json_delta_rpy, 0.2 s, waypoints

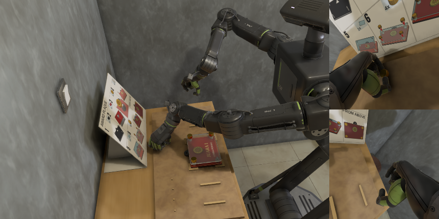R 442 -303 129, 1 0 -100, 64 -77 1, 21, tips 17 22 106, 17 72 108, 7 43 74, -10 41 65, -21 39 60. L 621 -64 10, 0 -1 -100, -94 -33 1, 10, tips 18 -29 105, 18 -64 107, 7 -43 73, -10 -40 65, -21 -39 59. Base. Camera 550 970 992, 2 -80 -59, -99 6 -11

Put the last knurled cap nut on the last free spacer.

{"right": {"position": {"x": -0.2, "y": 0.1, "z": 0.1}, "thumb": {"thumb_x": 0.0, "thumb_y": 0.1, "thumb_z": 0.0}, "index": {"index_x": -0.1, "index_y": 0.0, "index_z": -0.1}, "middle": {"middle_x": 0.0, "middle_y": 0.5, "middle_z": -0.5}, "ring": {"ring_x": 0.0, "ring_y": 0.0, "ring_z": 0.2}, "little": {"little_x": 0.3, "little_y": 0.0, "little_z": 0.0}}, "left": {"position": {"x": 0.1, "y": -0.4, "z": 1.6}, "grip": 0.00, "thumb": {"thumb_x": 0.0, "thumb_y": -4.0, "thumb_z": -1.2}, "index": {"index_x": 1.0, "index_y": 5.1, "index_z": -1.5}, "middle": {"middle_x": 0.0, "middle_y": 0.1, "middle_z": -2.7}, "ring": {"ring_x": 0.0, "ring_y": 0.0, "ring_z": -2.9}, "little": {"little_x": 1.0, "little_y": 0.0, "little_z": -3.1}}, "base": {"forward": 0.0, "left": -0.2, "turn_left": 0.0}}
